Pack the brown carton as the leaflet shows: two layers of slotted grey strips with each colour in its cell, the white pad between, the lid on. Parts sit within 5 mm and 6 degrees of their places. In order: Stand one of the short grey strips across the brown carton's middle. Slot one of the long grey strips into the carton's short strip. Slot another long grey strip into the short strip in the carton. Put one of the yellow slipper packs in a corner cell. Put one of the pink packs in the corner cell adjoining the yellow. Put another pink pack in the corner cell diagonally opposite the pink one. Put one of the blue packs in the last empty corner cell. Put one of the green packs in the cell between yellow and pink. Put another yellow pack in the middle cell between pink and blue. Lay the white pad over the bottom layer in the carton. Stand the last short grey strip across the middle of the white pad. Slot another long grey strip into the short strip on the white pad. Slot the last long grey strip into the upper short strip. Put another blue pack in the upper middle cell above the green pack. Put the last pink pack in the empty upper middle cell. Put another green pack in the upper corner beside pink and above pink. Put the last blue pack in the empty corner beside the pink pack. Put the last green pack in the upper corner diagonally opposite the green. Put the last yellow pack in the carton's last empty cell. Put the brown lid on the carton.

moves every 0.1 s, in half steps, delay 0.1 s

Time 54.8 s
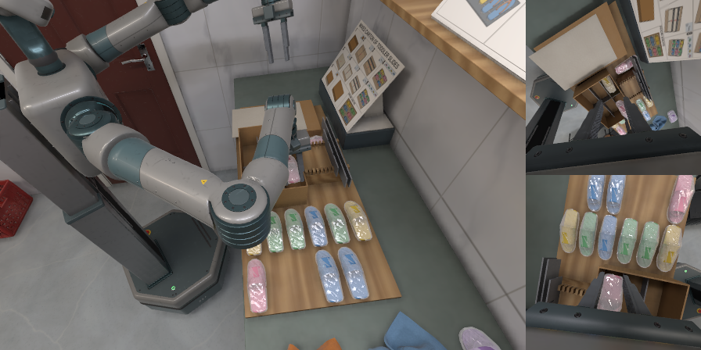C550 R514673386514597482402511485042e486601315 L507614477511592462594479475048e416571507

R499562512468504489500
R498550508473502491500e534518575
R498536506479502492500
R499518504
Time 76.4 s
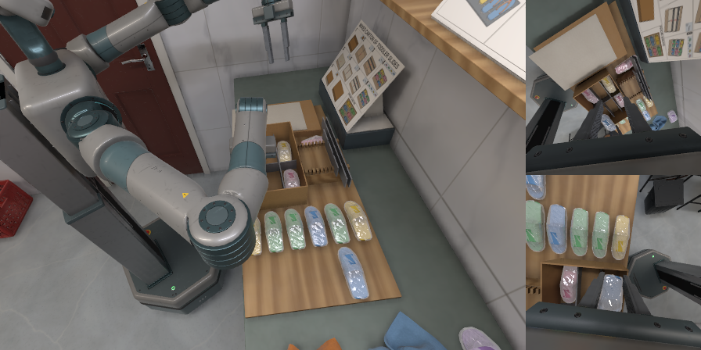C550 R481666381491599492401491492042e477597302 L507614477511592462594479475048e416571506

R497512503494500500500
R497528505485500500500
R495546509477498502500
R495556511473496501500
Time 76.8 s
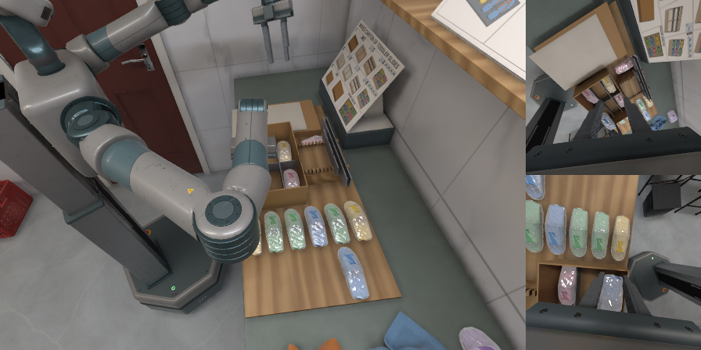C550 R481671382491598485401489493042e481598308 L507614477511592462594479475048e416571506

R493562511468496502500e555516589
R493562511469496500500e550518590
R494550509475498500500e539518579
R494538507482498499500e528516559
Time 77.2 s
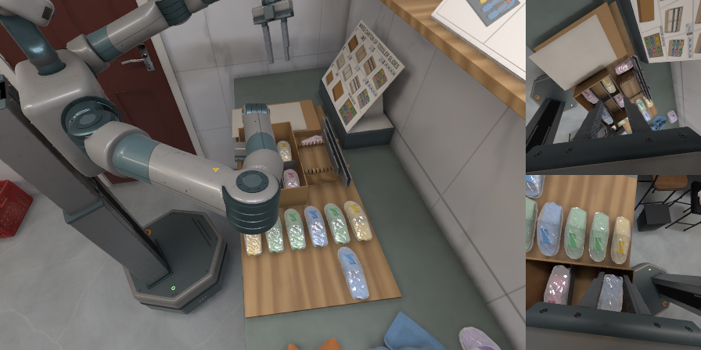C550 R480682384490594467401487493042e490601323 L507614477511592462594479475048e416571507

R495520503
hold
hold
hold
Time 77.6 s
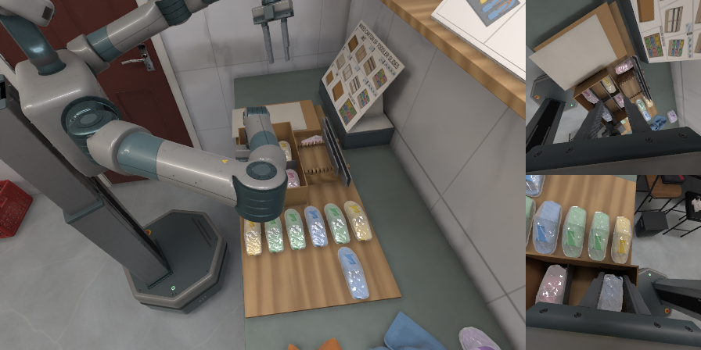C550 R480684384490592463401487493042e491602326 L507614477511592462594479475048e416571507

R498498501500500500510
R498498501500500500507
hold
hold
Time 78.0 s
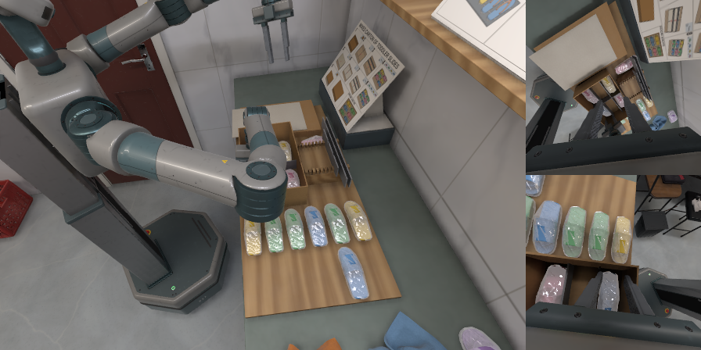C550 R480684384490592463401486493049e491602326 L507614477511592462594479475048e416571506

R499488502502500499500
R503472503507500498500
R508446508516500496500
R513416512527500493500
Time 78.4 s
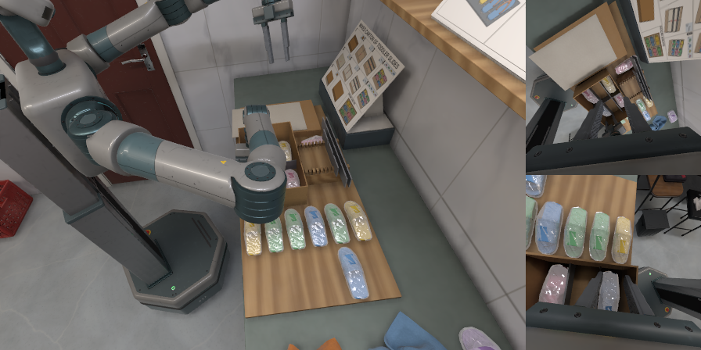C550 R481681385491594467401488492049e490601324 L507614477511592462594479475048e416571506

R518398501529500491500
R520390480525500492500
R521412444520500495500
R528448404516500496500
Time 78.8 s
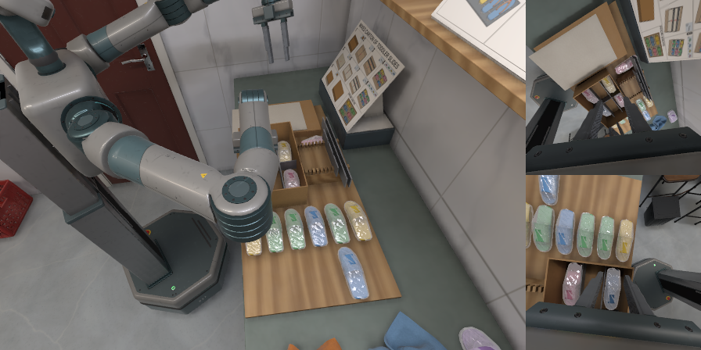C550 R484665383495598481401494491049e485597313 L507614477511592462594479475048e416571507

R535480371516500496500
R539496355516500496500
R537510355516500496500
R534526364514498495500e375524404
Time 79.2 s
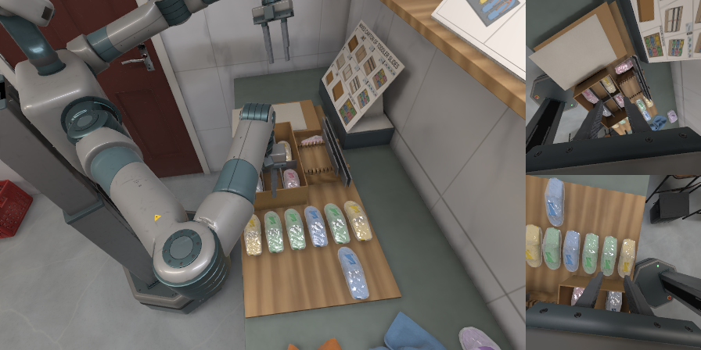C550 R491661358498600493401497490049e460599285 L507614476511592462594479475048e416571506

R531548384512498495500e395524428 Le508506486
R524570411509498496500e423520454
R516584440
R507592465502500499500
